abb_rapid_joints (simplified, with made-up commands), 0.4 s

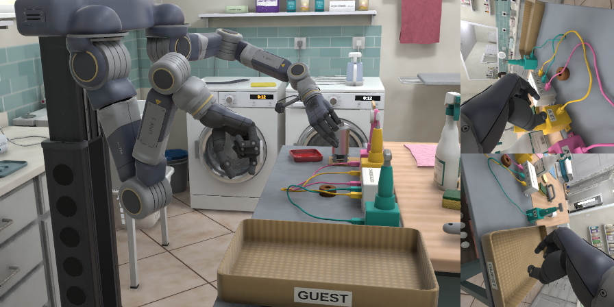R joints 10 21 13 134 20 -115 -57, 401 -268 194, 27 -32 -91, 77 64 0, 16, tips 15 25 124, 15 69 126, 7 44 74, -10 40 66, -21 39 60. L joints 68 86 -107 89 -49 33 70, 553 250 127, 62 -2 -78, 0 100 -2, 15, tips 15 -26 124, 15 -69 125, 7 -43 74, -10 -40 66, -22 -39 59. Torso joints 637. Base. Camera 642 -1280 517, -24 93 -27, 97 24 -2
T_ROB_R: MoveAbsJ [10.1,21.1,13.0,133.6,20.5,-115.0,-56.9], v10, fine, tool0;
T_ROB_R: g_MoveTo 16.0;
T_ROB_R: Set_thumb [15.2,25.3,124.2];
T_ROB_R: Set_index [14.8,68.9,125.8];
T_ROB_R: Set_middle [6.6,43.8,74.3];
T_ROB_R: Set_ring [-10.1,40.5,66.1];
T_ROB_R: Set_little [-21.0,38.7,59.7];
T_ROB_L: MoveAbsJ [67.8,86.1,-106.8,89.0,-49.0,32.7,69.9], v10, fine, tool0;
T_ROB_L: g_MoveTo 15.4;
T_ROB_L: Set_thumb [15.2,-25.5,124.0];
T_ROB_L: Set_index [15.1,-68.8,125.3];
T_ROB_L: Set_middle [6.6,-43.0,74.2];
T_ROB_L: Set_ring [-9.9,-40.1,66.0];
T_ROB_L: Set_little [-21.5,-39.0,59.5];
Set_torso [636.6];
Set_base [0.0,0.0,0.0];

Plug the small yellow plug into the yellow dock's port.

T_ROB_R: MoveAbsJ [10.1,21.2,13.0,133.5,20.4,-115.1,-56.8], v10, fine, tool0;
T_ROB_R: g_MoveTo 15.6;
T_ROB_R: Set_thumb [15.0,25.3,124.1];
T_ROB_R: Set_index [14.6,68.6,125.7];
T_ROB_R: Set_middle [6.5,43.5,73.8];
T_ROB_R: Set_ring [-10.1,40.6,66.0];
T_ROB_R: Set_little [-20.7,38.6,59.8];
T_ROB_L: MoveAbsJ [70.3,100.0,-106.6,97.6,-45.0,36.8,84.5], v200, fine, tool0;
T_ROB_L: Set_thumb [15.0,-25.4,124.0];
T_ROB_L: Set_index [14.9,-68.4,125.3];
T_ROB_L: Set_middle [6.6,-42.9,73.5];
T_ROB_L: Set_ring [-9.9,-40.2,66.1];
T_ROB_L: Set_little [-21.3,-38.9,59.5];
Set_base [0.1,0.0,0.0];
